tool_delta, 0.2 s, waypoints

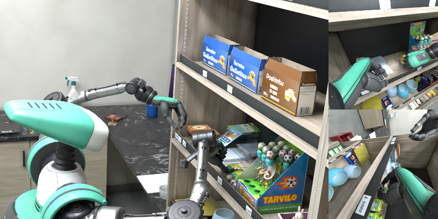R 244 717 1641, 66 73 19, -28 1 96, 11, tips 15 29 125, 15 66 126, 6 44 72, -10 40 65, -21 39 59. L 85 621 1790, 37 81 -46, -93 30 -22, 5, tips 15 -37 125, 21 -57 125, 4 -57 125, -13 -57 122, -28 -60 109. Base. Camera 745, 2 30 95, 100 -5 0

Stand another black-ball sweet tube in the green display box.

R482499479501484501496t500503499i500497499m500500500r500501499l500500500 L500500500500500500501t500500500i500500500m500500500r500500500l500500500 B500500500
